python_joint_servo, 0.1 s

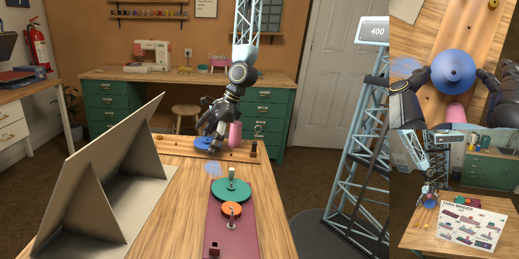R joints 57 69 20 116 16 -26 41, 560 -347 41, 38 -15 -91, -35 -94 1, 103, tips 0 -66 176, 30 107 170, 0 61 178, -30 108 170. Torso joints 729. Camera 1010 379 463, -43 -81 -40, -89 46 2
arm.servo_j([0.993, 1.203, 0.357, 2.031, 0.285, -0.458, 0.722])
arm.gripper.move(0.103)
arm.move_thumb(0.000, -0.066, 0.176)
arm.move_index(0.030, 0.107, 0.170)
arm.move_middle(0.000, 0.061, 0.178)
arm.move_ring(-0.030, 0.108, 0.170)
torso.move(0.729)

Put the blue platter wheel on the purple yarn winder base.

arm.servo_j([0.993, 1.187, 0.358, 2.041, 0.290, -0.454, 0.722])
arm.gripper.move(0.088)
arm.move_thumb(0.000, -0.052, 0.177)
arm.move_index(0.030, 0.099, 0.175)
arm.move_middle(0.000, 0.041, 0.178)
arm.move_ring(-0.030, 0.105, 0.172)
